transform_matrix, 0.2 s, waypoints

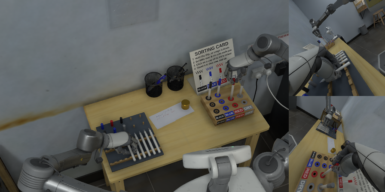R 588 -379 179, 1 1 -100, 34 94 1, 2, tips 17 42 134, 26 59 135, 6 60 135, -11 46 60. L 504 154 28, 0 -31 -95, 1 95 -31, 9, tips 17 -39 134, 26 -65 136, 7 -64 136, -11 -44 72. Base. Camera -451 394 1602, 60 -20 -77, -35 -94 -3
right matrix: -0.939 0.343 0.006 0.588 0.343 0.939 0.006 -0.379 -0.003 0.007 -1.000 0.179; gripper: 0.002; thumb: 0.017 0.042 0.134; index: 0.026 0.059 0.135; middle: 0.006 0.060 0.135; ring: -0.011 0.046 0.060
left matrix: -1.000 0.006 0.001 0.504 0.005 0.950 -0.312 0.154 -0.002 -0.312 -0.950 0.028; gripper: 0.009; thumb: 0.017 -0.039 0.134; index: 0.026 -0.065 0.136; middle: 0.007 -0.064 0.136; ring: -0.011 -0.044 0.072
base: 0.000 0.000 0.000

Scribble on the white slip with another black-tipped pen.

right matrix: -0.939 0.343 0.006 0.591 0.343 0.939 0.004 -0.381 -0.004 0.005 -1.000 0.173; gripper: 0.000; thumb: 0.014 0.051 0.131; index: 0.024 0.054 0.133; middle: 0.006 0.056 0.133
left matrix: -1.000 0.013 0.009 0.504 0.009 0.949 -0.316 0.155 -0.013 -0.315 -0.949 0.023; gripper: 0.003; thumb: 0.017 -0.041 0.134; index: 0.025 -0.060 0.136; middle: 0.007 -0.060 0.136; ring: -0.011 -0.043 0.071
